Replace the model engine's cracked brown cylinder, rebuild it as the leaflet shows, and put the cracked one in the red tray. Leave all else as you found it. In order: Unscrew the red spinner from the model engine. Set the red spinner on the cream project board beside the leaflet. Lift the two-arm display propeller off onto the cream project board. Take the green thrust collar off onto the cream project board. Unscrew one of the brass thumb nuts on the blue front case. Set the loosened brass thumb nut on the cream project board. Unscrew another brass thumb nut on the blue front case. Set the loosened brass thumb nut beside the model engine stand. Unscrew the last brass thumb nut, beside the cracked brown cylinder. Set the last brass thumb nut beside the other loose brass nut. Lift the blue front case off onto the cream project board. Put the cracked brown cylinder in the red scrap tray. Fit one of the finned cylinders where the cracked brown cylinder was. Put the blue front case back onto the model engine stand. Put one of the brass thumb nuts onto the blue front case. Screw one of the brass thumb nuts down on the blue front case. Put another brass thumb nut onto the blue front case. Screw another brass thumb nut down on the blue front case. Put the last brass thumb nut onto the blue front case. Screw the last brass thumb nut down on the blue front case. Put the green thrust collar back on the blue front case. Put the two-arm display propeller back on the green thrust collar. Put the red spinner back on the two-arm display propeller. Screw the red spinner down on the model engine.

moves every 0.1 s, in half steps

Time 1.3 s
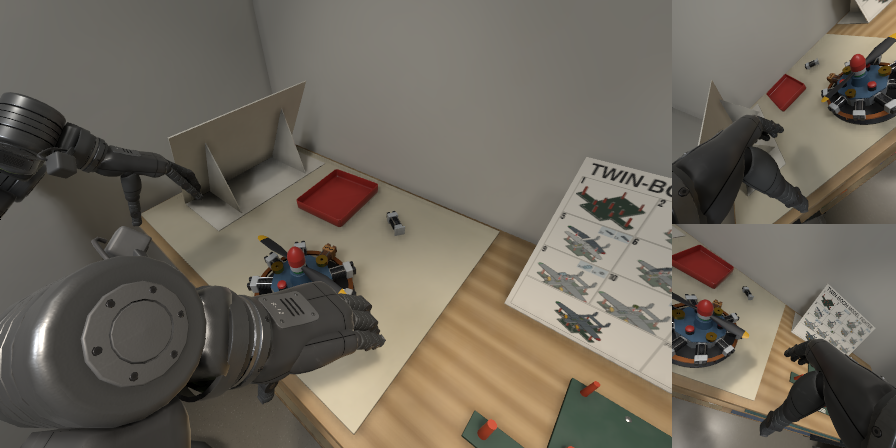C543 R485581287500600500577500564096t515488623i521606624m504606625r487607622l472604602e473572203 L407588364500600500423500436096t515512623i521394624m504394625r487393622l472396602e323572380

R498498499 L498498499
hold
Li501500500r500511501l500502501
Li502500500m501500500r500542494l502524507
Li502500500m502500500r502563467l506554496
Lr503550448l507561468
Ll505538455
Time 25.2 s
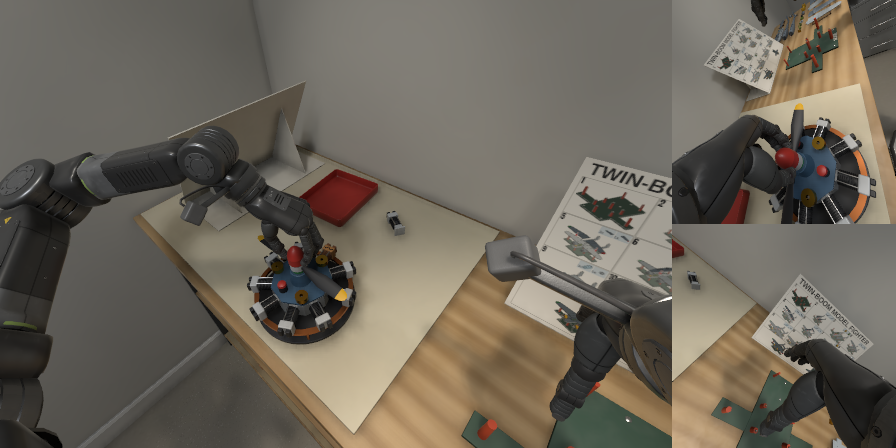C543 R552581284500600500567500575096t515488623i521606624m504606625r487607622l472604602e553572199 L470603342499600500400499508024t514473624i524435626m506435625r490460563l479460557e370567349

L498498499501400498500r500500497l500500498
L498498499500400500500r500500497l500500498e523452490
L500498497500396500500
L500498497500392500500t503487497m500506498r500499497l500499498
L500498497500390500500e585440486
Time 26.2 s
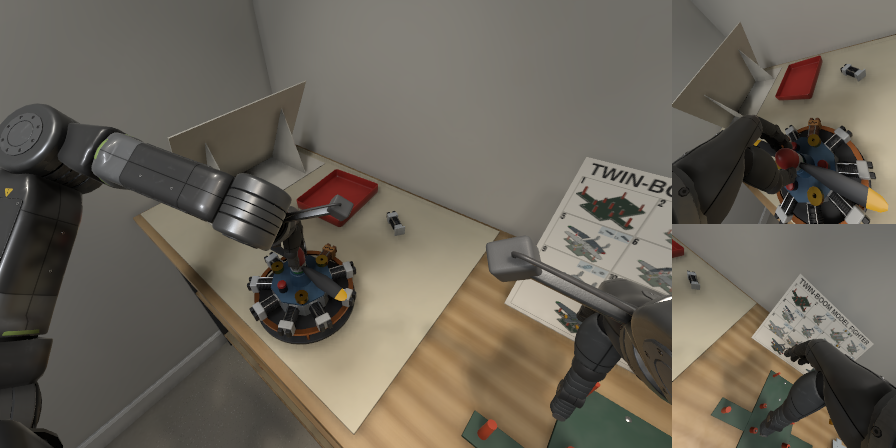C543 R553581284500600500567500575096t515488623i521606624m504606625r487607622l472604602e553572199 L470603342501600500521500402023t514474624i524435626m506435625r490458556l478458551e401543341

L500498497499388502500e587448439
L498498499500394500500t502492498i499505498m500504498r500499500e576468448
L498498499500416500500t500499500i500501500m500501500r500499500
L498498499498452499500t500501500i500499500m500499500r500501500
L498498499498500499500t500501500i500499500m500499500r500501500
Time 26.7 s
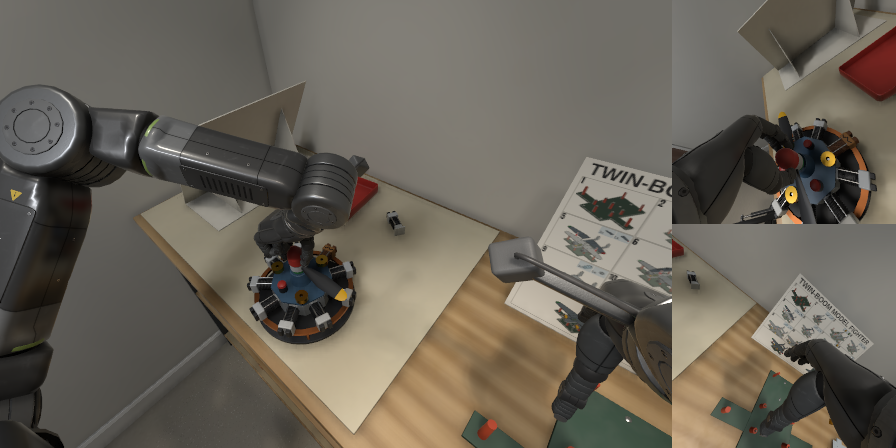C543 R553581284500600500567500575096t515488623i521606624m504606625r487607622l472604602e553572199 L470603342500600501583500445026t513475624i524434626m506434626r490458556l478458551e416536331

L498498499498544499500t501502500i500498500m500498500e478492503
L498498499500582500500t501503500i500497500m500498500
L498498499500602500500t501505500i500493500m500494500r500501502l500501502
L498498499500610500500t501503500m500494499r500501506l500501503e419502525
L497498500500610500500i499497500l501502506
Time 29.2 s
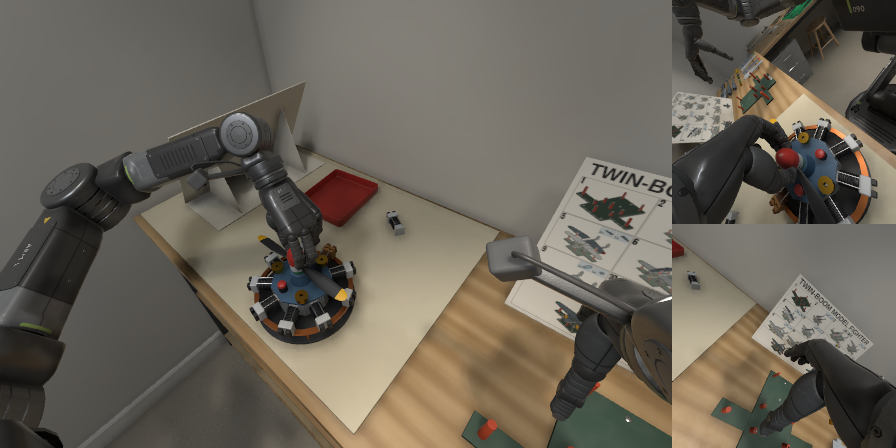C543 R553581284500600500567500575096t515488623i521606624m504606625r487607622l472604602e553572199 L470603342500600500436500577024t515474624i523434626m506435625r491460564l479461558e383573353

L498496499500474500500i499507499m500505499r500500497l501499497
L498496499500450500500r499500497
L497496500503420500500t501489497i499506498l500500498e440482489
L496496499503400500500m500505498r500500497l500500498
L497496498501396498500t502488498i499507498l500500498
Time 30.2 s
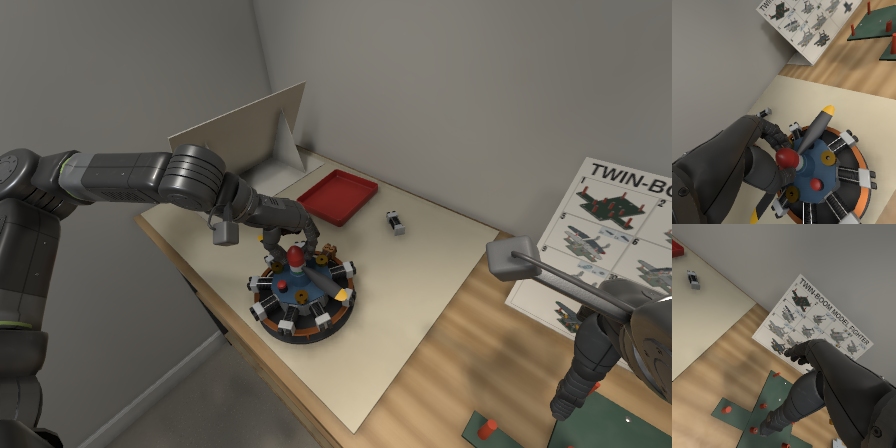C543 R553581284500600500567500575096t515488623i521606624m504606625r487607622l472604602e553572199 L470603342500600499413500451023t514473624i524434625m506435625r490459557l478459552e372561348

L500496497500392500500
L500496497502388501500t504487497r499499499l500499499
L500496500502388501500e603444479
L500496500500388500500
L500496497500386500500e603448464
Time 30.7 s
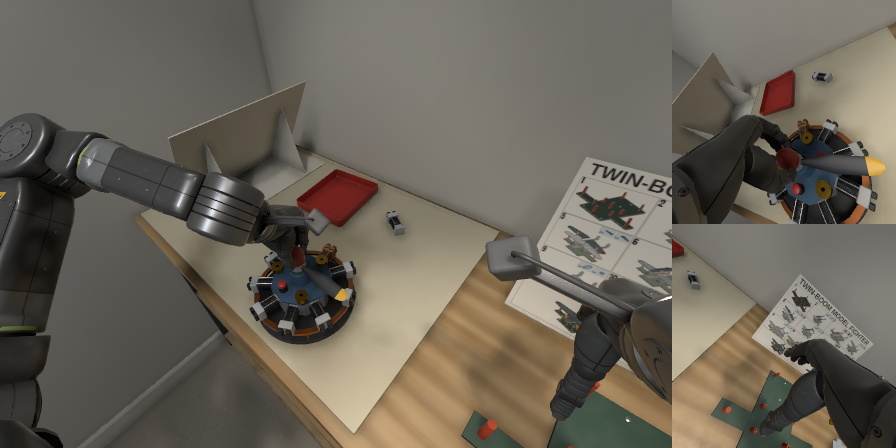C543 R553581284500600500566500575096t515488623i521606624m504606625r487607622l472604602e553572199 L470603342501600500490500401024t514474624i524435625m506436625r490458556l478458551e393548344

L500498497499388502500e598440447
L500496497500388503500e591442439
L500496500499388502500i499507498m500505498r500499500e584456442
L500496500500402500500t501494499i500503499m500502499
L498496499500424500500t500501500i500499500m500499500r500501500e550484466
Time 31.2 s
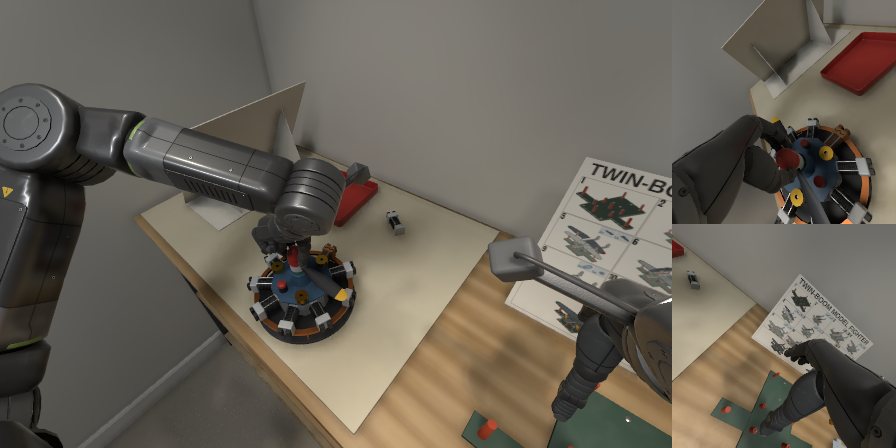C543 R553581284500600500566500575096t515488623i521606624m504606625r487607622l472604602e553572199 L470603342500600501575500433024t513473624i524434625m506435625r490457556l478458551e414536332

L498498499500470500500r500501500
L500496500498516499500t501502500i500498500m500499500e494484488
L498498499498562499500t501502500i500498500m500498500
L496498499498592499500t501504500i500496500m500497500
L498500499500608500500t501504500i500495500m500494500r500502503l501502503
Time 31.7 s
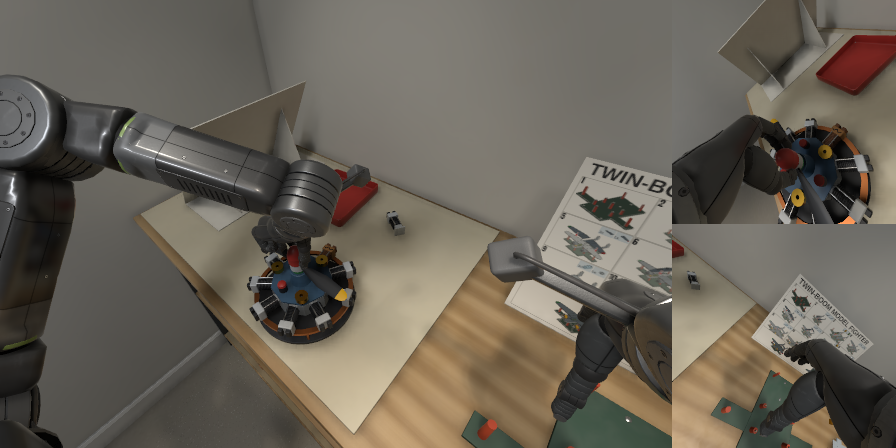C543 R553581284500600500566500575096t515488623i521606624m504606625r487607622l472604602e553572199 L470603342500600500558500419031t514477625i524431626m506431625r490458556l478458551e410533330

L497498500500610500500r500501506l501503505
L498498499500610500500m500497500r500501505l501502506
L496498499500610500500
L496498499500610500500r500500502l500500504e397548536
L496498499500610500500r500500502l500500502
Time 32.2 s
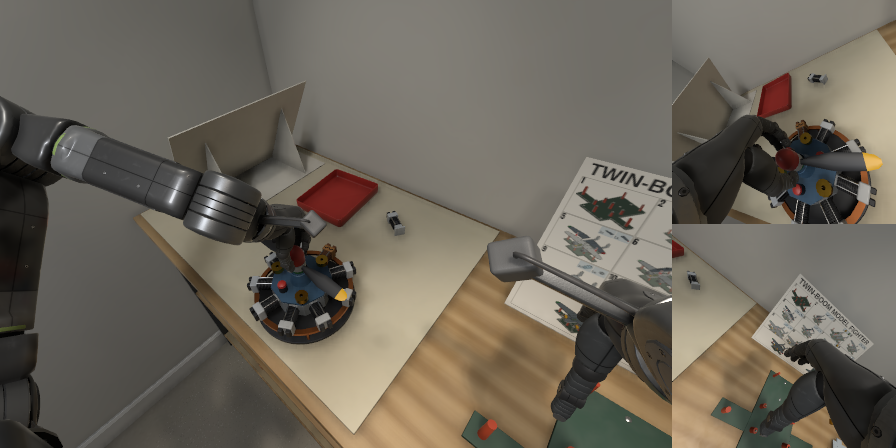C543 R553581284500600500567500575096t515488623i521606624m504606625r487607622l472604602e553572199 L470603342500600500466500406038t515480625i524427626m506427625r490460562l478461557e386541340

L498498499500610500500r500500502l500500502
L498500499500606500500t500499500r500500502e426566523
L499500502500604500500r500500502
L499498502498598499500r500500502
L500498500498596499500e481566524
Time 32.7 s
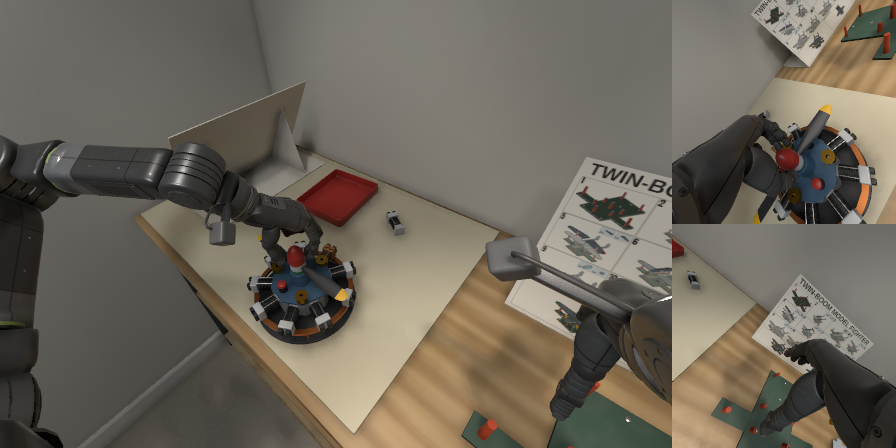C543 R553581284500600500567500575096t515488623i521606624m504606625r487607622l472604602e553572199 L470603342500600500404500470037t515479625i524427626m506427625r490460565l478461559e369556345

L498498499500596500500e508574529
L498500499500600500500t500496500i500504500m500503500
L498500499500606500500t500495500i500506500m500505500
L498498499500604500500t500495500m500505500
L500496497501588498500t500495500i500506500m500505500
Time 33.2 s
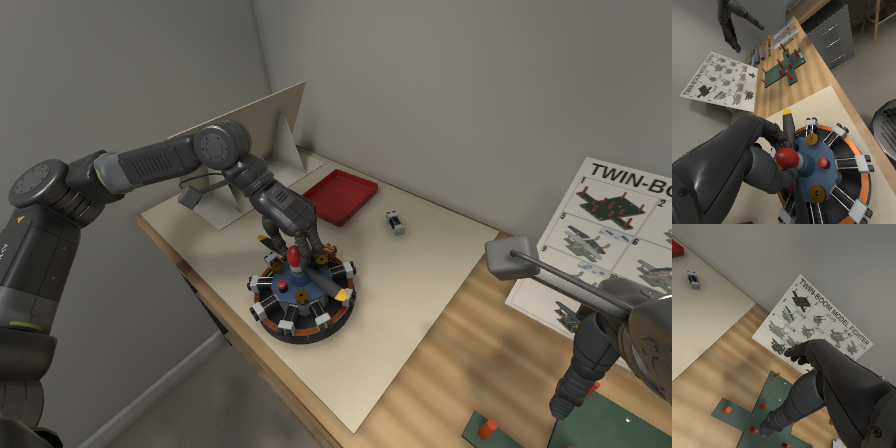C543 R553581284500600500566500575096t515488623i521606624m504606625r487607622l472604602e553572199 L470603342500600500416500554028t515475625i524432626m506431625r490460566l478461559e376570351

L500498497501560498500t500501500i500501500m500505500
L500498497500512500500m500505500
L497498498500466500500t500497499i499503499m500500499
L496498499500424500500t500490498i499506499m500501499r500500499l501500499e445484489
L496498499500402500500t501485497i499507499m500503499r500500497l501500497
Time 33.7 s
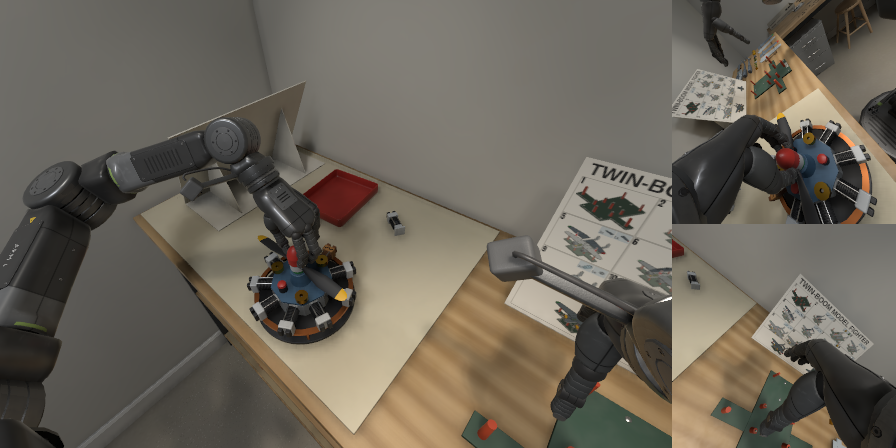C543 R553581284500600500566500575096t515488623i521606624m504606625r487607622l472604602e553572199 L470603342500600500416500554025t514474624i524434625m506434625r490460566l478461559e376570352

L498496499500394500500t503484496i499508498m500507498
L498498499500396500500i499509497r500500497e465466483
L501498498501400498500t504486496i498510497m500508497r500500497l501500498
L500498497501400498500l501500498
L500496497500398500500r500500497l500500498
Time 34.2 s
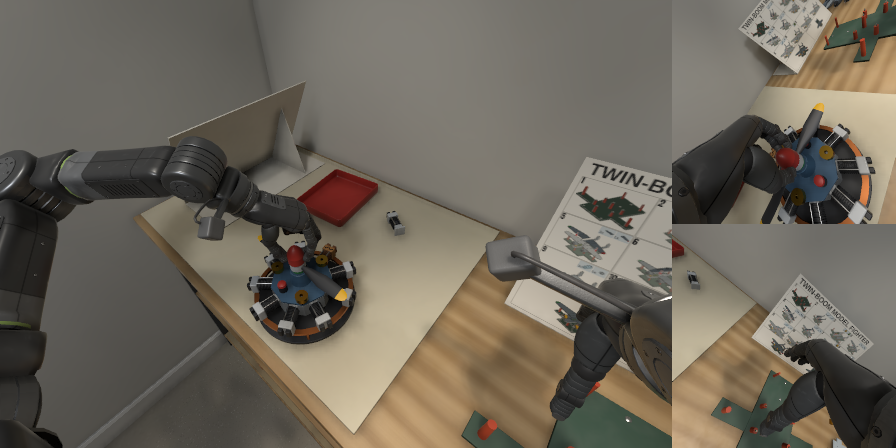C543 R553581284500600500567500575096t515488623i521606624m504606625r487607622l472604602e553572199 L470603342500600500405500468023t514473624i524435625m507435625r490460561l479460555e369562348

L500498497500396500500t504485496i499509498m499506498l500500498e551444490
L500498497500392500500r500499497l500500498
L500496497502390501500e589434481
L501498498502388501500r500499498l500499498
L501498498502388501500e606448472
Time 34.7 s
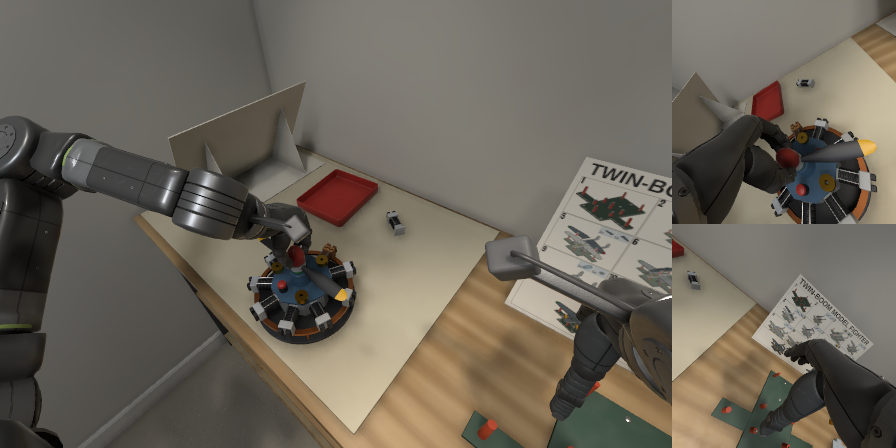C543 R553581284500600500566500575096t515488623i521606624m504606625r487607622l472604602e553572199 L470603342501600500469500405023t514473624i524435626m506435625r490459558l479460552e387548344

L500498500500388500500
L500498500499388502500r500499499l500499499e599456458
L500498500499388502500e594446442
L498496499500388503500t505485496m500505498e586460446
L498498499500402500500t502493499i499504499m500502499e571480459
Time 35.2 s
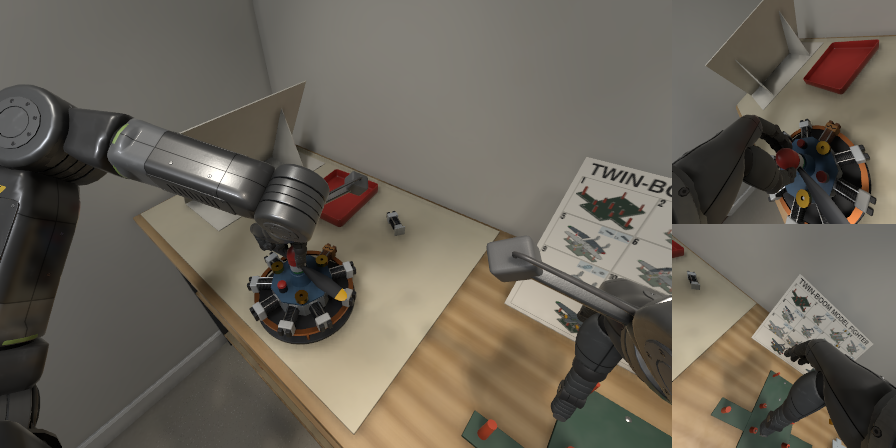C543 R553581284500600500567500575096t515488623i521606624m504606625r487607622l472604602e553572199 L470603342500600500561500421023t514473624i524435626m506436625r490458556l478459551e410537333

L500498500500422500500t499500500i500501500m500500499r500501500l500501500e553488468
L500496500500450500500t500501500i500499500m500499500
L498498499t501502500i500498500m500499500
L498498499497494500500t502502500i500498500m500498500
Lt501503500i500497500m500497500
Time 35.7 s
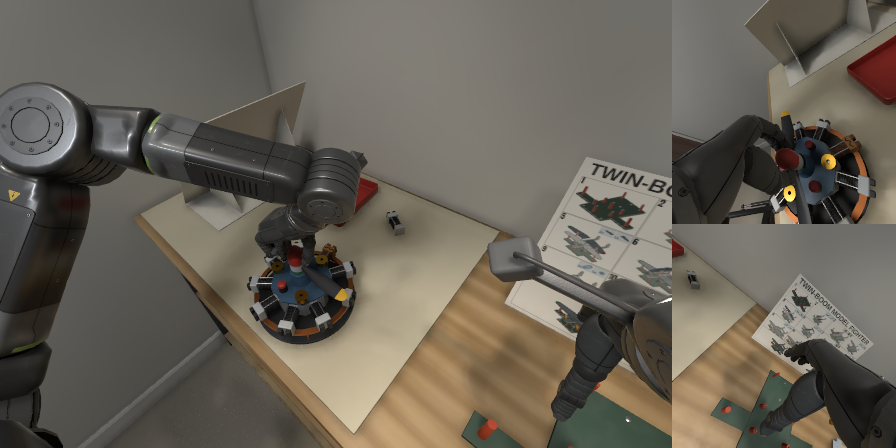C543 R553581284500600500567500575096t515488623i521606624m504606625r487607622l472604602e553572199 L471603342500600501586500450028t513476624i524433626m506433625r490459556l478459551e417535329

Lt501504500i500494500m500495500r500501502l501501502
Lt501503500r500500505l501501505
Lr500501505
L496500499500506500500t501500500
L496500499500524500500r499499504l500500502
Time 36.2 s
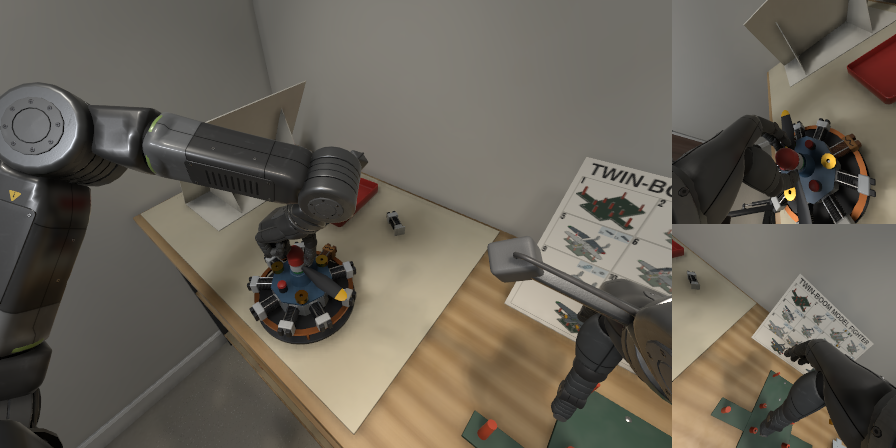C543 R553581284500600500567500575096t515488623i521606624m504606625r487607622l472604602e553572199 L471603342500600500586500449037t515479624i524427626m506428625r491460561l479461556e417535329

L496498499500548500500m501499500r499499504
L497498498500576500500l500500502e454488507
L498498499501598498500r500500502
L497498500501610498500l500500502e419498522
L497498500500612500500
